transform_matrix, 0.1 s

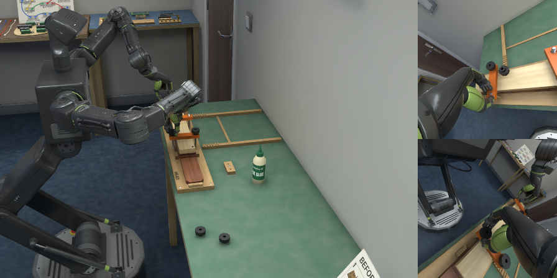R 404 -162 103, 0 0 -100, -41 91 0, 24, tips 13 27 124, 24 65 125, 6 67 125, -10 40 61, -21 40 55. L 406 158 104, -1 0 -100, -91 -42 1, 12, tips 16 -34 123, 23 -60 124, 6 -62 124, -10 -40 63, -21 -39 56. Base. Camera 234 -1685 916, 17 86 -48, 98 -20 0
right matrix: -0.911 -0.413 -0.001 0.404 -0.413 0.911 -0.003 -0.162 0.002 -0.002 -1.000 0.103; gripper: 0.024; thumb: 0.013 0.027 0.124; index: 0.024 0.065 0.125; middle: 0.006 0.067 0.125; ring: -0.010 0.040 0.061; little: -0.021 0.040 0.055
left matrix: 0.420 -0.908 -0.012 0.406 -0.908 -0.420 0.003 0.158 -0.008 0.009 -1.000 0.104; gripper: 0.012; thumb: 0.016 -0.034 0.123; index: 0.023 -0.060 0.124; middle: 0.006 -0.062 0.124; ring: -0.010 -0.040 0.063; little: -0.021 -0.039 0.056
base: 0.000 0.000 0.000

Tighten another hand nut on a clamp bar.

right matrix: -0.997 0.071 0.006 0.404 0.071 0.997 -0.001 -0.163 -0.006 0.000 -1.000 0.103; gripper: 0.009; thumb: 0.018 0.041 0.120; index: 0.023 0.059 0.124; middle: 0.006 0.059 0.123; ring: -0.010 0.040 0.058; little: -0.021 0.040 0.053
left matrix: -0.047 -0.999 -0.009 0.407 -0.999 0.047 0.000 0.159 0.001 0.009 -1.000 0.103; gripper: 0.015; thumb: 0.014 -0.030 0.124; index: 0.023 -0.064 0.125; middle: 0.006 -0.064 0.125; ring: -0.010 -0.040 0.062; little: -0.021 -0.039 0.055
